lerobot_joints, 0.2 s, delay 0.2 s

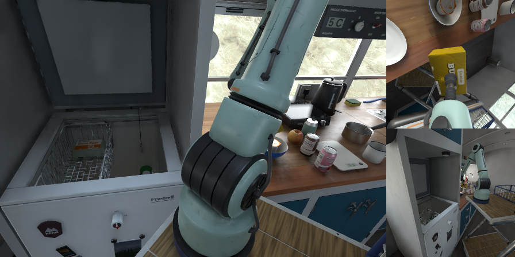R joints 103 27 36 135 -72 48 42, 286 -523 1049, -44 -22 -87, -64 -60 48, 0. Camera 172 217 1423, 42 -73 -53, -84 -53 7
{"j1.pos": 102.9, "j2.pos": 27.0, "j3.pos": 36.1, "j4.pos": 134.9, "j5.pos": -72.4, "j6.pos": 47.7, "j7.pos": 41.9, "grip.pos": 0}

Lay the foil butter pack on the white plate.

{"j1.pos": 101.5, "j2.pos": 38.9, "j3.pos": 39.4, "j4.pos": 129.0, "j5.pos": -70.4, "j6.pos": 46.9, "j7.pos": 31.0, "grip.pos": 0}
